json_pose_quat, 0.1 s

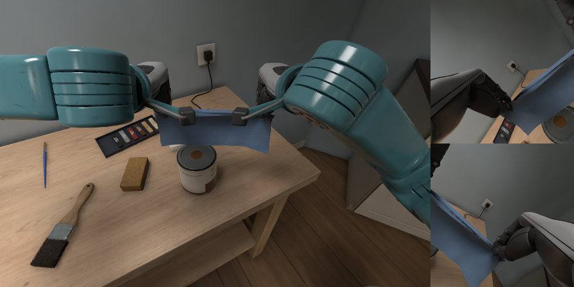R 489 -99 281, 38 0 -92, 92 0 38, 0, tips 14 35 125, 21 47 124, 5 46 125. L 488 103 284, 39 1 -92, -92 0 -39, 0, tips 16 -34 125, 22 -48 125, 4 -46 125. Base. Head 0 45. Camera 137 -1 526, 71 0 -71, 0 -100 0
{"right": {"position": [0.489, -0.099, 0.281], "rotation": [0.137, 0.692, 0.696, 0.139], "gripper": 0.000, "thumb": [0.014, 0.035, 0.125], "index": [0.021, 0.047, 0.124], "middle": [0.005, 0.046, 0.125]}, "left": {"position": [0.488, 0.103, 0.284], "rotation": [0.142, -0.695, 0.691, -0.137], "gripper": 0.000, "thumb": [0.016, -0.034, 0.125], "index": [0.022, -0.048, 0.125], "middle": [0.004, -0.046, 0.125]}, "base": [0.000, 0.000, 0.000], "head": [0.000, 0.783]}

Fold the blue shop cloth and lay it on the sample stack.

{"right": {"position": [0.488, -0.099, 0.281], "rotation": [0.138, 0.691, 0.696, 0.139], "thumb": [0.019, 0.069, 0.109], "index": [0.018, 0.028, 0.115], "middle": [0.005, 0.036, 0.119]}, "left": {"position": [0.487, 0.104, 0.284], "rotation": [0.143, -0.695, 0.691, -0.138], "thumb": [0.019, -0.068, 0.110], "index": [0.018, -0.027, 0.114], "middle": [0.005, -0.036, 0.120]}, "base": [-0.017, 0.033, 0.017]}
